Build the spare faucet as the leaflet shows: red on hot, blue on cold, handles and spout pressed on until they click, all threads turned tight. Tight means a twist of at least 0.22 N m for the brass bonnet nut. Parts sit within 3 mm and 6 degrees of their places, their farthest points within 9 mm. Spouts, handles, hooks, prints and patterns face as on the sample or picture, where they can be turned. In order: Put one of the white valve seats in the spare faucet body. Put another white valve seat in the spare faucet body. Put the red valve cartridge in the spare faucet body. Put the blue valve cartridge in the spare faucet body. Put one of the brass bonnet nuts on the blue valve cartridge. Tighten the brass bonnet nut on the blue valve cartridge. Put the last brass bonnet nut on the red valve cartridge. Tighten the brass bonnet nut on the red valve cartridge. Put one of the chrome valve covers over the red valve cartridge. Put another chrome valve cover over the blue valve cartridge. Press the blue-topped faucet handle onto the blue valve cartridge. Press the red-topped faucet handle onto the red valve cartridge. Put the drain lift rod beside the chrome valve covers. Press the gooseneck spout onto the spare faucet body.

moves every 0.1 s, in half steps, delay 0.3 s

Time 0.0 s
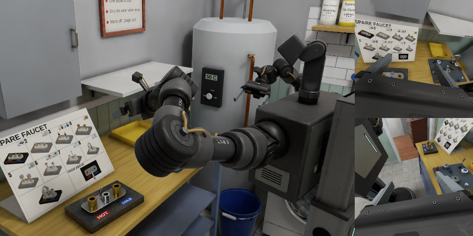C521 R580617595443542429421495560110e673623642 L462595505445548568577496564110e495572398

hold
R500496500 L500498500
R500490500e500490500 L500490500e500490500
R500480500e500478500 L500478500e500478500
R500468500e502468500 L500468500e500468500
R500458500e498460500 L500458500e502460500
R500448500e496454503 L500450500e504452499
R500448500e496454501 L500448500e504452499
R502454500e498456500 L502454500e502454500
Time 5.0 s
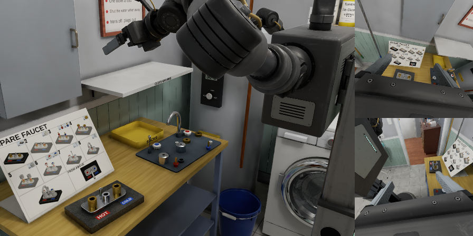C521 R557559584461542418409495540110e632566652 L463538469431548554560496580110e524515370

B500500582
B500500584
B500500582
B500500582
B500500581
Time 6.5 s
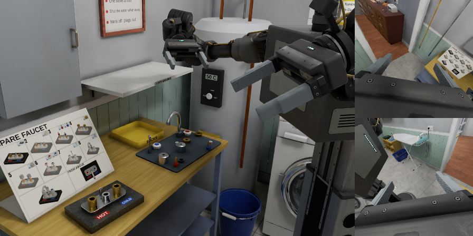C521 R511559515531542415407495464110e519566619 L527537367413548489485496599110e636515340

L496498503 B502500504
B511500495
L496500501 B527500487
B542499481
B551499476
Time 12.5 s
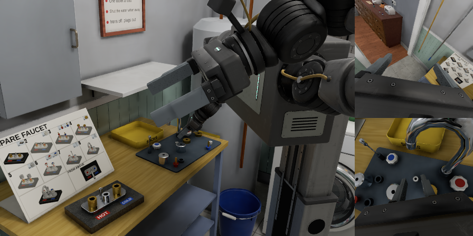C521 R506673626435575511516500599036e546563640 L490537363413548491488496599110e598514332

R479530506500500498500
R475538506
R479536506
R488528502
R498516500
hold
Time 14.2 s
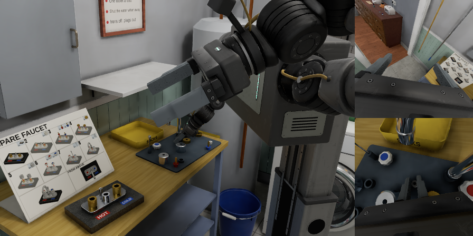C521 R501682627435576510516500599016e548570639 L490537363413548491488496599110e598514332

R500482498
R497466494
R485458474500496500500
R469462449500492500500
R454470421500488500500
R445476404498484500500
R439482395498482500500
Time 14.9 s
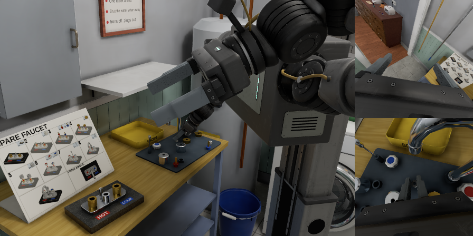C521 R500676624435576510514500599016e546565640 L490537363413548491488496599110e598514332

R439482393498482500500
R439480393500482500500
R439480393500482500500
R439480393500482500500
R439482393498482500500
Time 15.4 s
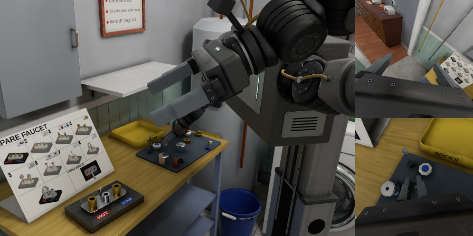C521 R486671600435576501501500600016e543568639 L490537363413548491488496599110e598514332

R441482392498482500500
R441482392498484500500
R441480392500484498500
R439480393500482498500
R439480395500482500500
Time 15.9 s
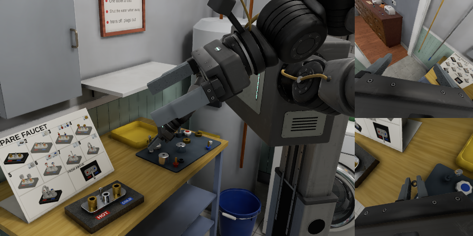C521 R471666574435575491486500599016e541580635 L490537363413548491488496599110e598514332

R441482394500482500500e434556446
R443484392500482500500e426554438
R443486390500482500500
R445492390500484498500
R446496387498484498500
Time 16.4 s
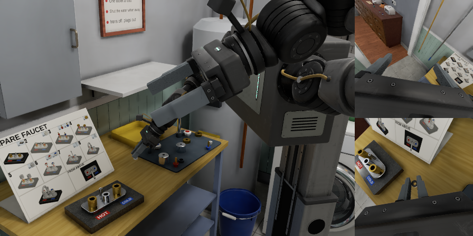C521 R454661545437576481471500596016e525599620 L490537363413548491488496599110e598514332

R450500389500484498500
R452504388500482500500
R453504390500482500500
R456508396500484500500
R465506417500488500500
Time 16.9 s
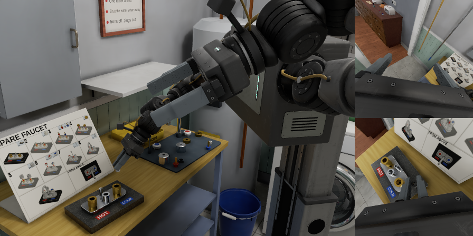C521 R442660520441576473459500591016e511609604 L490537363413548491488496599110e598514332

R478504443500492500500
R489500471
R496498490498498500500
hold
hold
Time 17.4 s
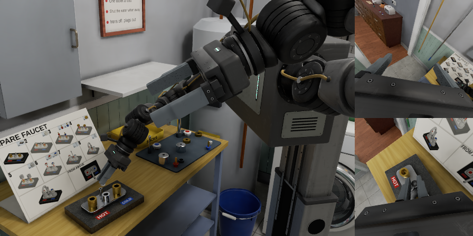C521 R433662500444576467449500586016e499614585 L490538362413548491488496599110e598514332

hold
hold
hold
hold
R496502490
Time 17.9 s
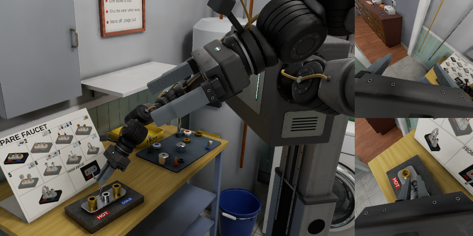C521 R433662499444576466449501586016e499614584 L490537363413548491488496599110e598514332

R488504476
R475504451
R467506437502500502500
R472512446
R484518468
R494518489
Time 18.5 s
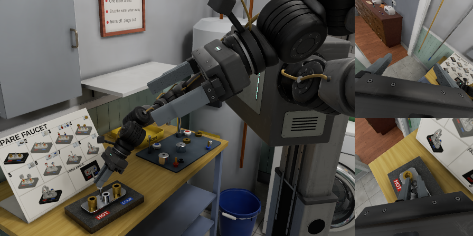C521 R431662495444576466449501586016e497614580 L490537363413548491488496599110e598514332

R500514498
R500512502
R500512502
R500514500
R502512500
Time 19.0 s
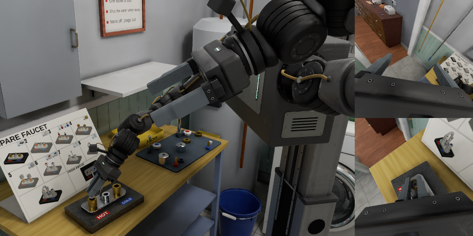C521 R427666487444576467449499586016e494615572 L490537363413548491488496599110e598514332

R502512500
hold
hold
hold
hold
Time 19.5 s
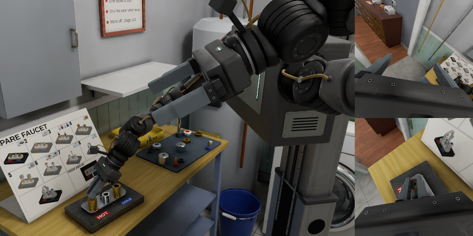C521 R427667487443575467449499586016e494615572 L491537363413548491488496599110e598514332

R502506500
R504500499
hold
R502500500
R502504502
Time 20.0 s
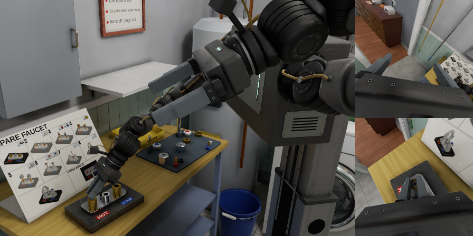C521 R427667487443575467449499586016e494615572 L490537363413548491488496599110e598515332

R502510502
hold
hold
hold
hold
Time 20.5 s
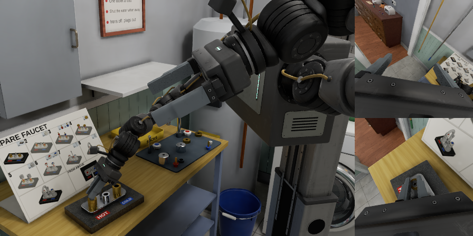C521 R427668487443575467449499586016e494615572 L490537363413548491488496599110e598514332

hold
R500502502500500498518
hold
R500502500
hold
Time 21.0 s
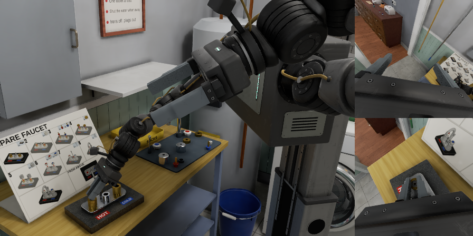C521 R427668487443575467449499586016e494616572 L490537363413548491488496599110e598514332

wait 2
R500492500
R500484500
R500474502
R503468506
R515468526500504500500e512502522
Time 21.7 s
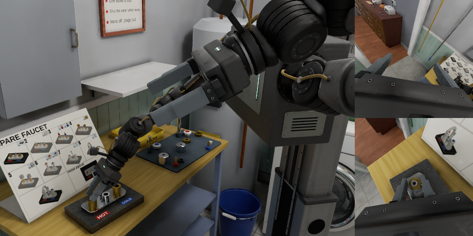C521 R427668487444576467449500586034e494616572 L490537363413548491488496599110e598514332

R533474551500508500500
R552486578500512498500
R559494595500514498500
R564500603502516498500
R566502602502516498500
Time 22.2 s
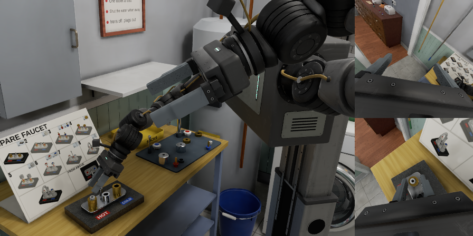C521 R430662492443576468451500587034e496615576 L490538362413548491488496599110e598515332

R566502602500516498500
R566502602500516498500
R566502602500516498500
R566502602502516498500
R564502603502516498500
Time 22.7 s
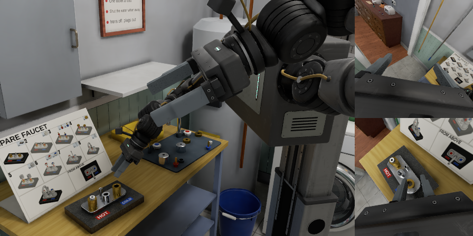C521 R446661516441577476462501593034e509613598 L490537363413548491488496599110e598515332

R564502603500516500500
R566502602500516500500
R570504602500516498500
R570506602502516498500
R572508599502516498500
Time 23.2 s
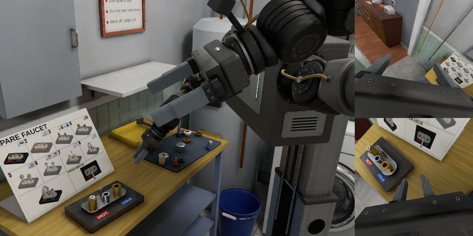C521 R464661544439578485477501597034e531599622 L490537363413548491488496599110e598515332

R573512597502516500500
R575514595500516500500
R575516593500516500500
R577514592500518500500
R577516592502518498500
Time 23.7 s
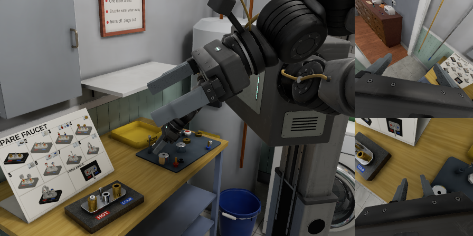C521 R480663566439579492488501599034e543586633 L490537363413548491488496599110e598515332

R579518592502516498500
R577518592502516498500
R579516592502516500500
R579516592500516500500
R581516592500516498500
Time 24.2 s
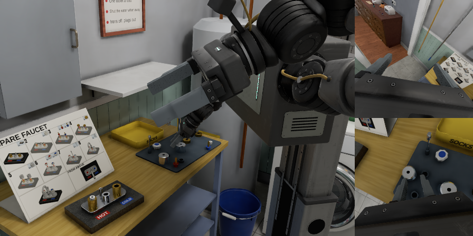C521 R499667588440580500502501600034e549572638 L490537363413548491488496599110e598515332

R580518590502518498500
R582516587502518498500
R589518580502518498500e518502501
R596516573502516498500e528512497
R602518560502516498500e536520496
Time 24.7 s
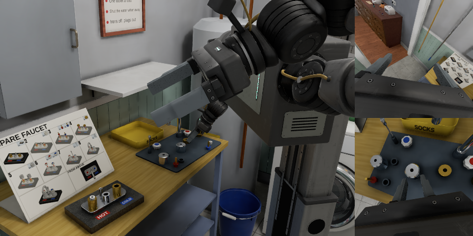C521 R519671611441581508516501599034e551564640 L490537363413548491488496599110e598515332

R603516547502516498500e544524495
R582512531500512500500
R558508516500508500500
R530504507
R511502502
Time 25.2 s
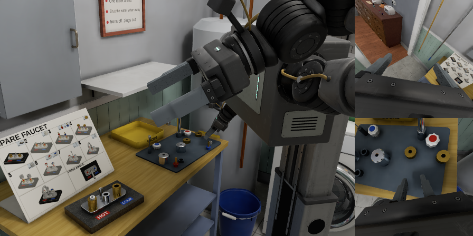C521 R542675628445582517529500596034e558567640 L490537363413548491488496599110e598514332

hold
hold
R498500500500502500500
hold
hold
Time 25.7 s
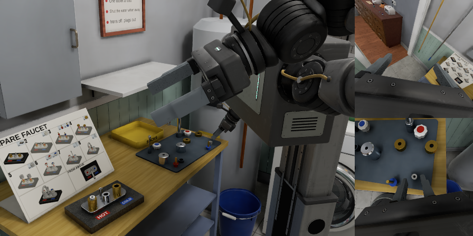C521 R550676630445582518532500595034e563569639 L490537363413548491488496599110e598514332

hold
R489512504
R479526508
R475538508
R483538505500500498500
R490526504
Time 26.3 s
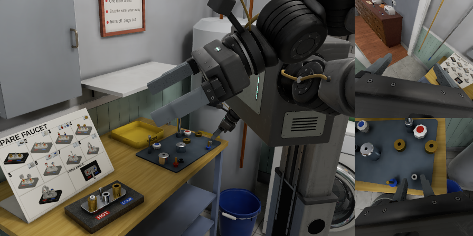C521 R550676630445582519533500594034e563569639 L490537363413548491488496599110e598514332

hold
hold
hold
hold
R500500500500500500466
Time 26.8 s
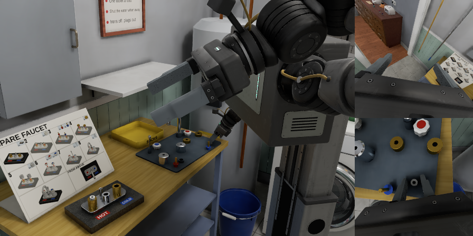C521 R546684631446582519533500594034e563573638 L490537363413548491488496599110e598515332

hold
hold
hold
hold
hold
R500484500
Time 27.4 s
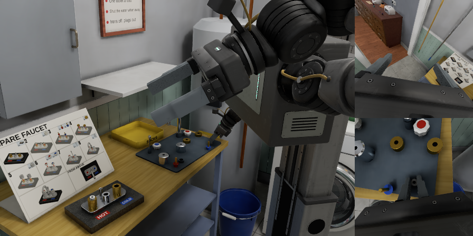C521 R546683631446582519533500594016e563573638 L490537363413548491488496599110e598514332

R497466496
R478456479500496500500
R454458459500490500500
R431466439500486500500
R414472425500484500500
R407476419500484500500
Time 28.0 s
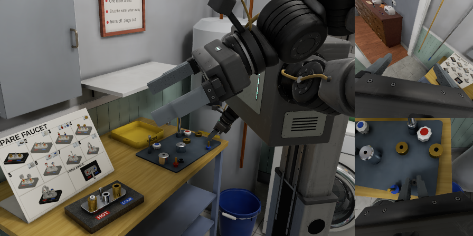C521 R543677629446582518532500595016e560569639 L490537363413548491488496599110e598514332

R407474417500482500500
R407474417498482500500
R409474418498482500500
R409474416498482500500
R409476416500482500500
